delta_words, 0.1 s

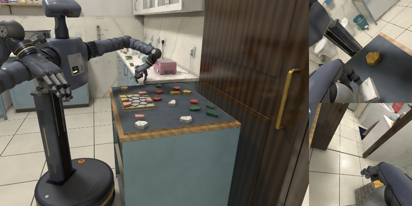R -331 236 680, 0 100 0, 96 0 -27, 96, tips 15 -12 123, 21 106 124, 4 106 125, -13 107 122, -28 104 102. L -94 410 1486, -2 100 0, 99 2 16, 20, tips 15 -21 124, 15 -68 125, 6 -44 65, -10 -41 58, -21 -40 53. Base. Camera 1334, 0 36 93, 100 -1 0

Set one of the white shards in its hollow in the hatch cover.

R right 0 L left 21 near 48 tipnear 1 ccw 3 close 14t501487497i502513497m500500498r500500499l500499499 B500500500
